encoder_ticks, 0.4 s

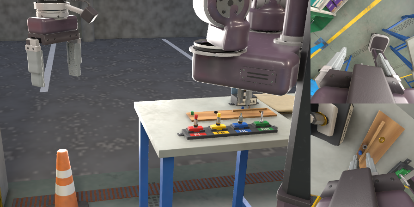R joints 65 62 33 77 1 8 32, 217 -523 51, 0 0 -100, -99 14 0, 24. L joints 43 7 35 96 0 41 -43, 323 432 357, 0 0 -100, 0 -100 0, 94. Torso joints 948. Base. Camera -262 970 562, 50 -80 -33, -85 -53 1
2788,2754,2420,2927,2059,2135,2411,24,2535,2132,2451,3140,2047,2517,1561,94,948,0,0,2048

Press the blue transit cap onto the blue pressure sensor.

2782,2793,2406,2890,2052,2148,2497,24,2536,2124,2447,3139,2048,2531,1561,94,941,0,0,2048
